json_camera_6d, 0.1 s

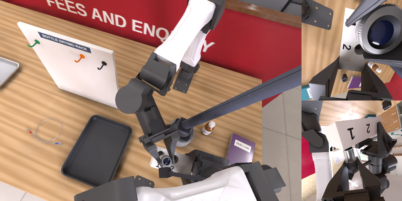R 42 163 458, 40 91 -13, 91 -38 19, 28. L 103 196 526, -13 16 98, 30 -93 19, 60. Camera 661, 8 -51 -86
{"right": {"position": [0.042, 0.163, 0.458], "rotation": [-0.122, 0.189, 0.974, 0.907, -0.377, 0.187], "gripper": 0.028}, "left": {"position": [0.103, 0.196, 0.526], "rotation": [-0.944, -0.322, -0.077, 0.302, -0.933, 0.194], "gripper": 0.060}}

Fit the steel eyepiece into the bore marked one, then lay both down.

{"right": {"position": [0.040, 0.161, 0.460], "rotation": [-0.128, 0.188, 0.974, 0.904, -0.381, 0.192], "gripper": 0.018}, "left": {"position": [0.103, 0.196, 0.526], "rotation": [-0.944, -0.322, -0.075, 0.303, -0.933, 0.194], "gripper": 0.050}}
